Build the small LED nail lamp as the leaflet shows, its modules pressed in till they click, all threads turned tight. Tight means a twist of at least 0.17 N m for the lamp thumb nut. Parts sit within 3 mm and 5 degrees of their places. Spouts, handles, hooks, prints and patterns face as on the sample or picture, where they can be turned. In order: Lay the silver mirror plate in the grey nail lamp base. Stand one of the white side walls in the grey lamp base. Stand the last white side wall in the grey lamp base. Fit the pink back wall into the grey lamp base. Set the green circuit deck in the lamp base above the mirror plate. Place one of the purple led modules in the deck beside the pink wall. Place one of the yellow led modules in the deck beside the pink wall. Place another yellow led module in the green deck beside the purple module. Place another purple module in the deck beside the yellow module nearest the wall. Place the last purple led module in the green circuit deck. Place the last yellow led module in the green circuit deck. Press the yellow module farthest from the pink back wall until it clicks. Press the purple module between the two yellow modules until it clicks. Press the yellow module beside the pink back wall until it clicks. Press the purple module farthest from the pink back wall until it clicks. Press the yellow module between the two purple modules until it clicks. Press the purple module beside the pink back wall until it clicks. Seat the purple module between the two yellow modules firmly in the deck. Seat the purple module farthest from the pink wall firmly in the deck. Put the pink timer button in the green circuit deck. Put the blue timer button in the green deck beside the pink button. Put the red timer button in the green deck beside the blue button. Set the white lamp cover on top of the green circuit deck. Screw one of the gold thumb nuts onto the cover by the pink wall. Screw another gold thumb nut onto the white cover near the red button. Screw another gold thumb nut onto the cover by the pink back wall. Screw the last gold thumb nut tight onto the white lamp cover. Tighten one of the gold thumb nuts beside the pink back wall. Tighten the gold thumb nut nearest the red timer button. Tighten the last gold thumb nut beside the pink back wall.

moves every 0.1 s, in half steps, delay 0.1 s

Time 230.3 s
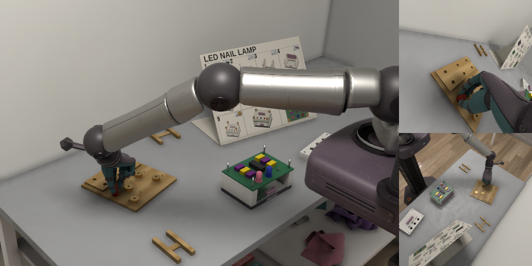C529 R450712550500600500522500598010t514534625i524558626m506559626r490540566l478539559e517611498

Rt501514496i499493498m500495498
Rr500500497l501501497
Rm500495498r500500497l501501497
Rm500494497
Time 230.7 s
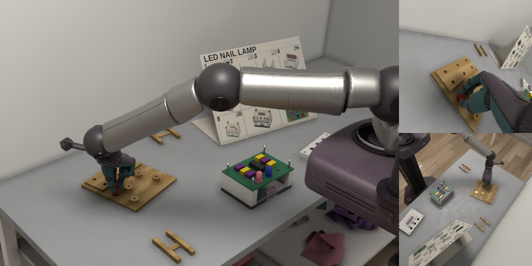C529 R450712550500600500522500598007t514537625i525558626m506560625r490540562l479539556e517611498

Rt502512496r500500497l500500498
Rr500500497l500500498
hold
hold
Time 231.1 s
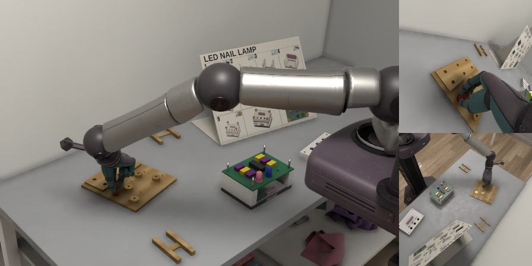C529 R450712550500600500522500598007t515537625i525558626m506560625r490540559l479540554e517611498

R504476499r500501498l500501499
R510452500500502500500
R527426503500510500500
R550414506500520500500r499501499l500501499
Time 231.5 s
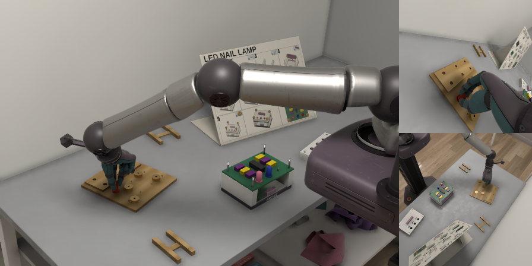C529 R450710550500600500522500598007t515537625i525558626m506560625r490541557l479541552e517608497

R582416510500534500500
R605424515500544500500
R624436518500552500500r500502499e520406498
R632444518500556500500
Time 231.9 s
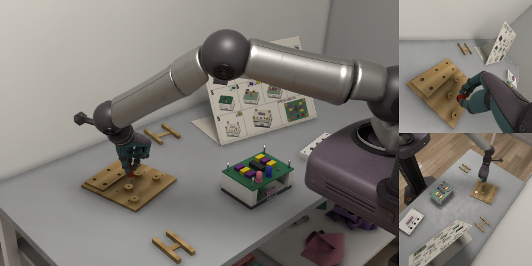C529 R463696552500600500540500592007t515537625i525558626m506560625r490542556l478542551e518593494

R638454519500558498500
R640460519502558498500
R643466520500558498500
R643470520500560498500
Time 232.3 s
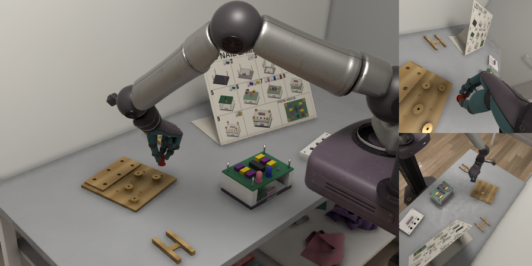C529 R484688555500600500566500575007t515537625i525558626m506560625r490543556l478542551e522579494

R643474520500560500500
R643478520500560500500
R643482520500560498500
R645484520500560498500
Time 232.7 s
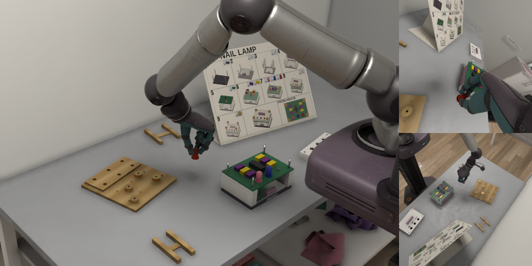C529 R507685558499600500587501549007t515537625i525558626m506560625r490543556l478542551e526570497

R645488520500562498500
R645490520500562500500
R645496520500562500500
R644502518500560498500
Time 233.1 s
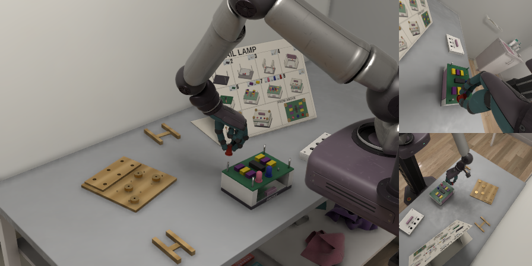C529 R530683561500600500599500517007t515537625i525558626m506560625r490543556l478542551e530564502

R642510518500558498500
R637518519500556500500e519500574
R620530517500550500500
R598540513500542500500
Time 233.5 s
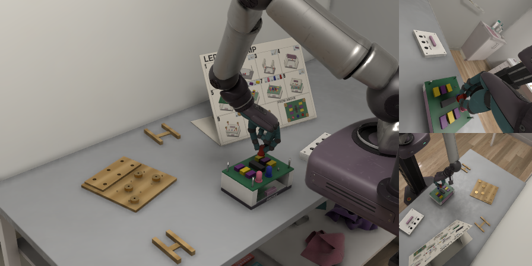C529 R552685564500600500599500485007t515537625i525558626m506560625r490543556l478542551e533562512

R567544509500528500500
R542542504500518500500
R521530502
hold
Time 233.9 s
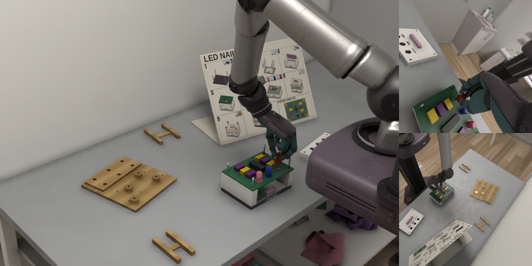C529 R563692565500600500595500469007t515537625i525558626m506560625r490543556l478542551e534566522

hold
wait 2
R502506500
R502514500
R502518500
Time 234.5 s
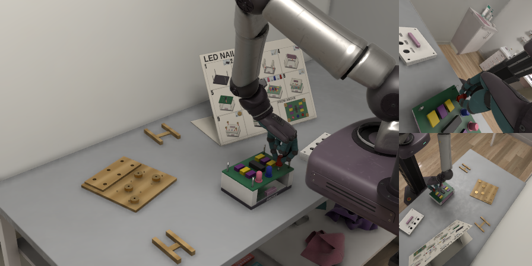C529 R563693565500600500595500468007t515537625i525558626m506560625r490543556l478542551e534568523

R504518501
R504516501
R502516502
hold
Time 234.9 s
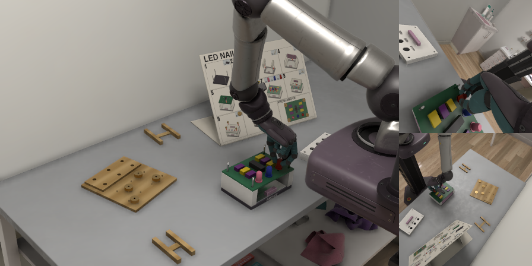C529 R563696566500600500595500468007t515537625i525558626m506560625r490543556l478542551e533570524

R502506500
hold
hold
Rt502509497i498495498m500496498
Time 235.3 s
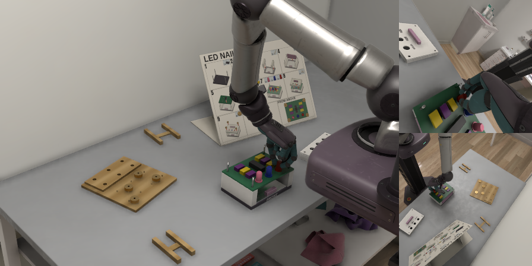C529 R563698566500600500595500468007t515537625i525558626m506560625r490543556l478542551e532572524

Rt501503499i499498499m500499499
Rt500499500i500501500m500501500
Rt500497500i501503500m500503500
Rt500495500i500505500m500505500
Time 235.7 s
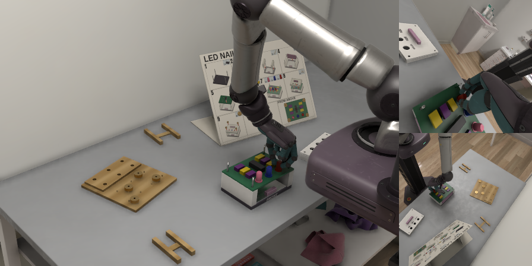C529 R563698566500600500595500468009t515535625i524559626m507560625r490543556l478542551e532572524

Rt500494499i499505499m500506500r500498504l500500503
Rt500496500i499503500m500502501l500499503
Rt500499500i499501500m500499500r500498507l501498506
Ri500499500r500500504
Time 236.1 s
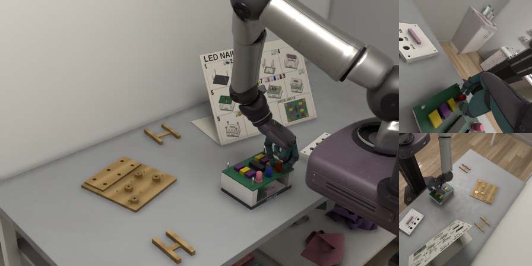C529 R563698566500600500595500468021t515529624i524564625m507566625r490541559l478541554e532572524

Rm500498500r500500504l500500503
Rr500500502l500500502
Rr500500502l500500502
Rr500500502l501499502
hold
Rr500499501
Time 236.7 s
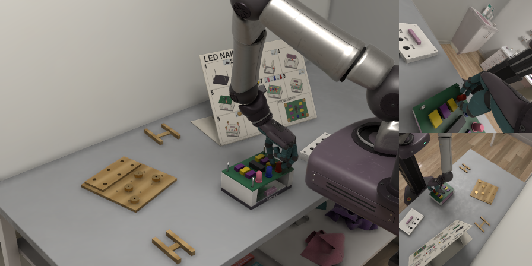C529 R563698566500600500595500468018t515530625i524563625m507563625r490541565l479539559e532572524

R504488499t500497500i500503500m500503500
R504468501
R515456511500502500500
R530456527500506500500
R553468549500510500500
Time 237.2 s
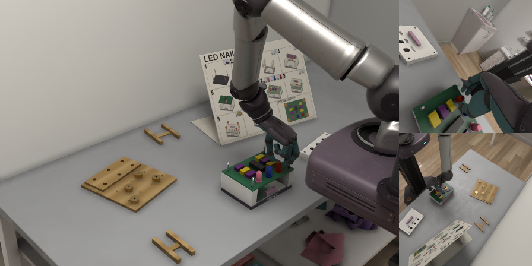C529 R563695566500600500595500468023t515528625i524566625m507566625r490540566l479539560e533569523

R573484571500514500500
R589496588500518500500
R597508597500518500500
R601514598500520500500e549538600
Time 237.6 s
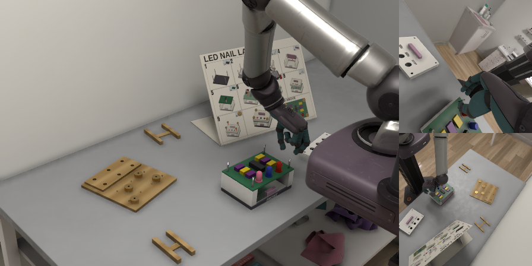C529 R573690576500600500592500462024t515527625i524566625m507566626r490540566l479539560e538568531

R604520599500520500500e555544601
R603524597500520500500e561550602
R603528597502520500500
R601532596502518500500
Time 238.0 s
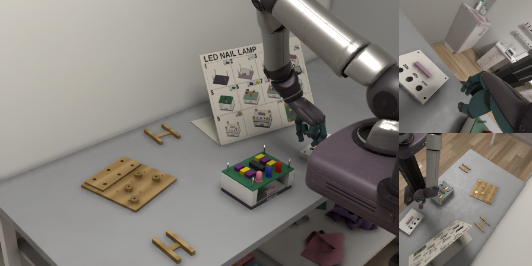C529 R589693592500600500588500452024t515527625i524566625m507566626r490540566l479539560e546575548

R599534594502518500500
R591536588500518500500
R581538578500516500500
R565538560500512502500
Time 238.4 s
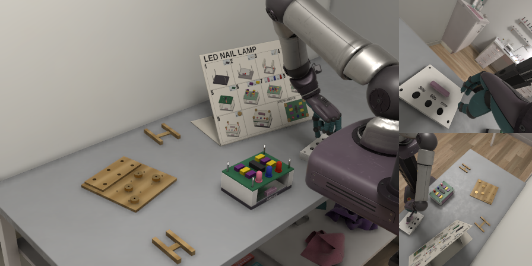C529 R605699607501600500582499443024t515527625i524566625m507566626r490540566l479539560e557586562

R545534542502508502500
R528526525
hold
R505506503
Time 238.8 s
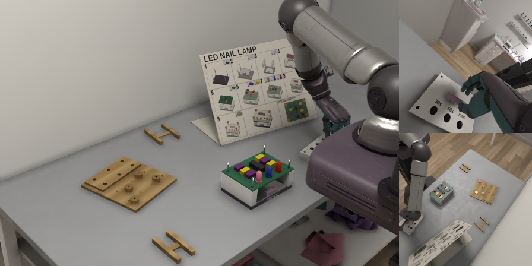C529 R614704616500600500579500438024t515527625i524566625m507566626r490540566l479539560e565594569

R502502500
hold
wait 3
R499498496
hold
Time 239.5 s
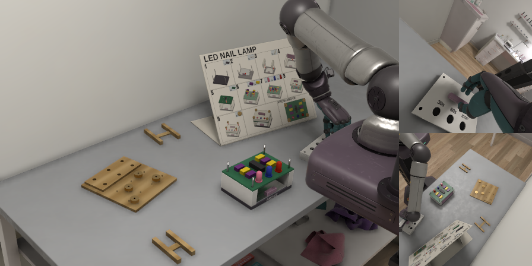C529 R614706616500600500579500438024t515527625i524566625m507566626r490540566l479539560e566595569

R499498496
hold
hold
R500512498500502500500
R500524498
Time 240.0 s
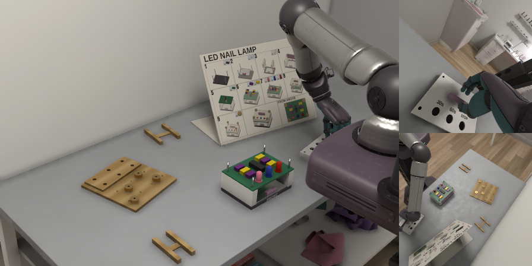C529 R614705616500600500579500438024t515527625i524566625m507566626r490540566l479539560e566595569

R500532498
R500530498
R502522498
hold
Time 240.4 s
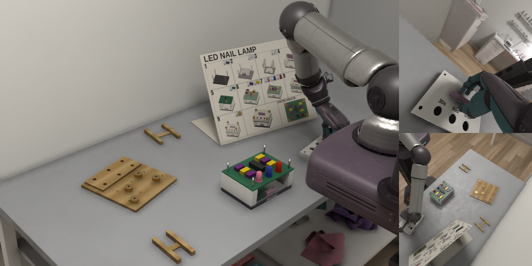C529 R614710616500600500578500437024t515527625i524566625m507566626r490540566l479539560e566599570

hold
R500500498t500507500i500495500m500494500
hold
Rm500494500
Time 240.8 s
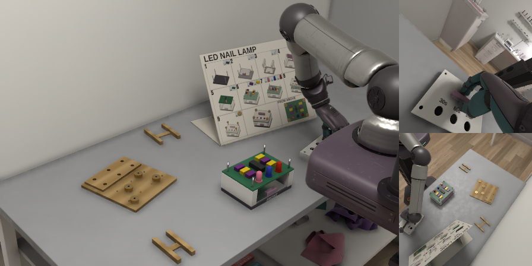C529 R614711616500600500578500437019t515530625i524564625m507564626r490540566l479539560e566600570

Rt500501500i500495500m500494500
Ri500495500m500494500
Ri500495500m500499499
Ri499494500
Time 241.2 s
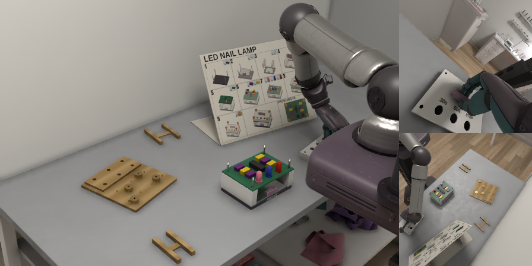C529 R614711616500600500578500437012t515531625i524558626m507558626r490540566l479539560e566600570

Rt501506498i499499499m500496498
Rt501514496i499496498m499492498r500500498l500500498
Rt502521493i498493496m499489496r500500497
Rt502523492i498490496m499489495l501500497
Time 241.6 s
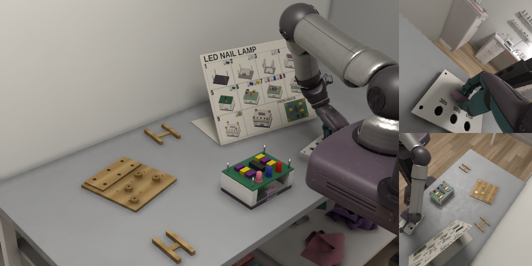C529 R614711616500600500578500437010t515532625i524557625m506557625r490540565l479539559e566600570

Rr500500497
Rr500500497l501501497
hold
Rr500500497l500500498
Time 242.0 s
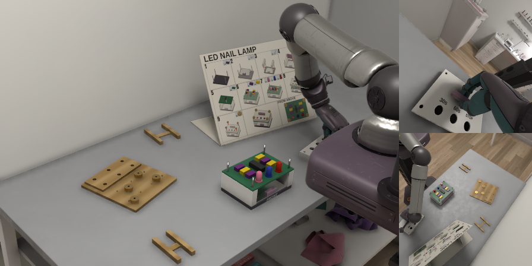C529 R614711616500600500578500437009t515533625i523557625m507556625r490540561l479539555e566600570

Ri498491497l500500498
Rr500501497l500500498
R500488498500498500500
R499468496500496500500l500501498
R490446492500486500500r499501498
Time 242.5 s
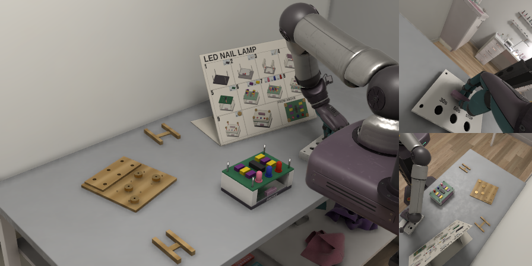C529 R614711616500600500578500438009t515533625i523557625m507556625r490541558l479540553e566600570

R478428484500470500500
R466424474500454500500
R455424468500440500500t502521493m499489495r500502499l500501499
R450430465500434500500
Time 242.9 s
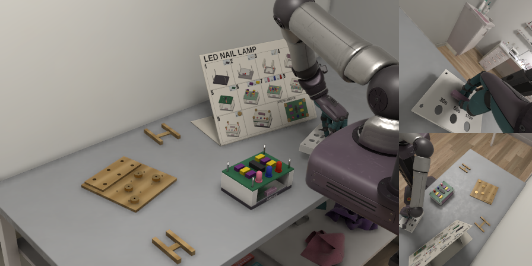C529 R611702614500600500586500448009t515533625i523557625m507556625r490542556l478541551e561590566

R450436463500430498500
R450442463500430498500
R450448463500428500500
R448452466500428500500
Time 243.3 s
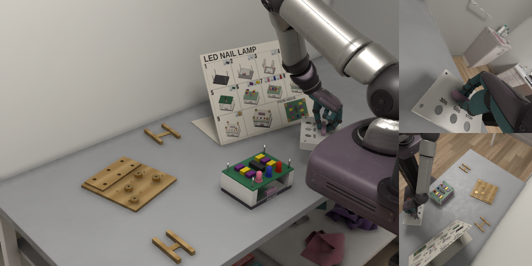C529 R602690608500600500599500489009t515533625i523557625m507556625r490543556l478542550e551576553

R448458464500428500500
R448460464500428500500
R448464464500430500500
R450466465500430500500
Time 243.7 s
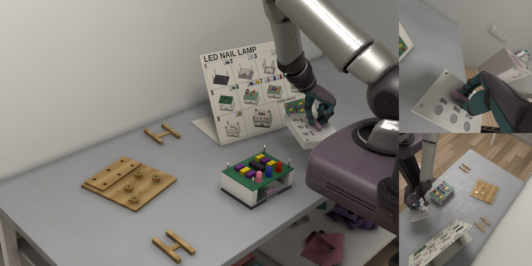C529 R593683603500600500596500529009t515533625i523557625m507556625r490543556l478542550e546566540

R450470465500430500500
R450472465500428500500
R450474465500428500500
R450478463500428500500
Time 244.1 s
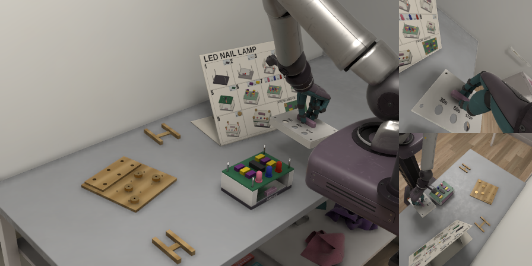C529 R585679597500600500577500563009t515533625i523557625m507556625r490543556l478542550e543559529

R450480463500430500500t501521493i499492497m498488494
R450482465500430500500
R450486465500428500500
R450488465500428500500e490494459
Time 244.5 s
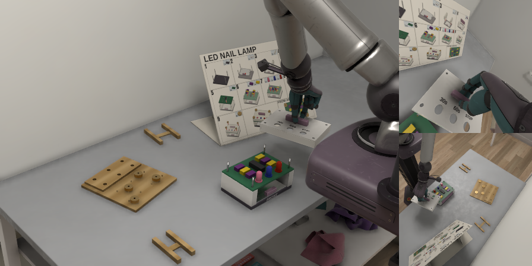C529 R577676592501600500547499588009t514533625i523557625m505556625r490543556l478542550e542555519

R450492465500428502500e489500464
R450494465498430502500e488504472
R450498465498428502500e488506480
R450500463498428500500e489508488
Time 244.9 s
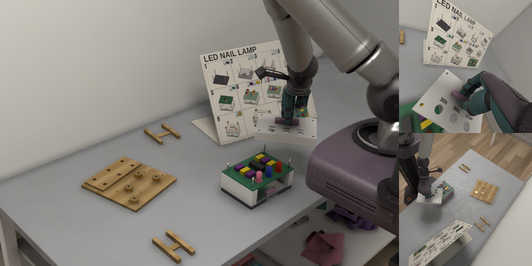C529 R568675587500600500508500600009t514533625i523557625m505556625r490543556l478542550e540554513

R450504465500428500500
R452508465500430500500
R452512465500430502500
R454516466500434502500
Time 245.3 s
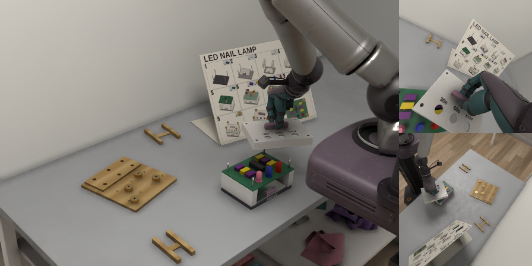C529 R560675581501600500469500595009t514533625i523557625m505556625r490543556l478542550e538556511

R460520471498440502500e485528517
R467524476498450500500
R476524482498464500500t500521493
R485520489500476500500
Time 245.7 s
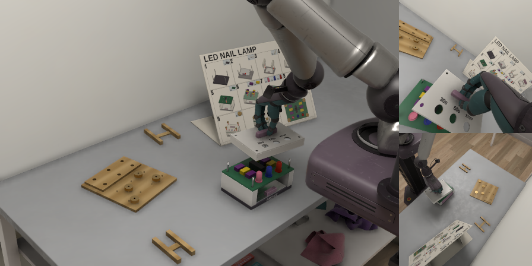C529 R553679577500600500440500580009t514533625i523557625m505556625r490543556l478542550e535560513

R494512493
hold
hold
R502500500
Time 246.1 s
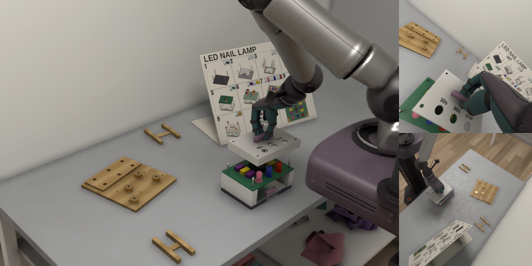C529 R551681575500600500434500575009t514533625i523557625m505556625r490543556l478542550e534563515

hold
R502498498
R494498483500498502500
R489502464500496502500
R482516453500494502500
R483530455500494500500
